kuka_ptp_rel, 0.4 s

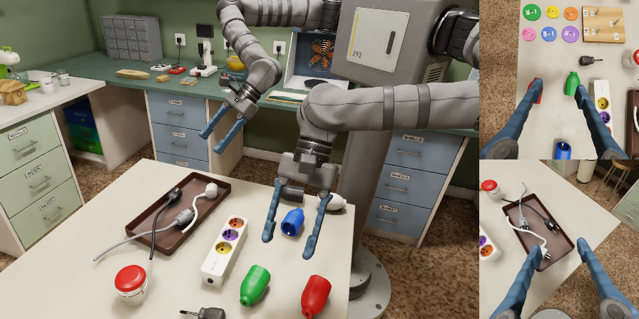R joints 95 29 -115 113 65 -88 121, 605 -112 919, 69 -7 -72, 4 -99 13, 70. L joints 87 45 -98 94 -149 90 58, 664 311 916, 42 24 -87, 48 -87 0, 64. Camera 956 603 1345, -45 -72 -53, -85 53 1

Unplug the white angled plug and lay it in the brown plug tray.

END
